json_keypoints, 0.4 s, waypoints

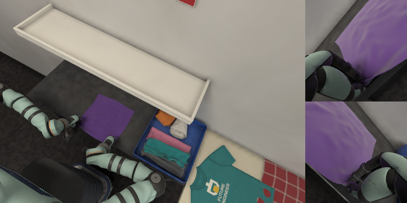R 396 -115 816, 1 0 -100, 100 -1 1, 0, tips 12 37 102, 18 46 104, 4 46 104. L 401 111 816, 1 0 -100, -100 0 -1, 0, tips 12 -36 103, 17 -46 105, 4 -45 104. Base. Camera 274 -325 1776, 45 11 -89, 45 -88 12
{"right": {"points": [394.5, -115.2, 935.5, 386.1, -115.1, 815.4, 406.1, -115.3, 815.7], "thumb": [12.3, 37.3, 102.3], "index": [18.0, 45.6, 104.4], "middle": [4.1, 45.9, 103.6]}, "left": {"points": [399.6, 110.5, 936.2, 391.3, 110.6, 816.0, 411.2, 110.7, 816.3], "thumb": [12.2, -35.9, 103.0], "index": [16.8, -46.2, 104.9], "middle": [3.6, -44.8, 103.5]}, "base": [0.0, 0.0, 0.000]}

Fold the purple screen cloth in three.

{"right": {"points": [404.5, -114.8, 957.7, 390.3, -114.9, 838.1, 410.3, -115.0, 837.4], "thumb": [14.3, 46.5, 98.4], "index": [17.2, 38.2, 101.4], "middle": [4.2, 43.9, 102.6]}, "left": {"points": [409.8, 110.5, 957.2, 395.6, 110.3, 837.7, 415.5, 110.4, 836.9], "thumb": [14.6, -47.9, 98.0], "index": [16.5, -35.9, 100.8], "middle": [3.7, -43.3, 103.0]}}
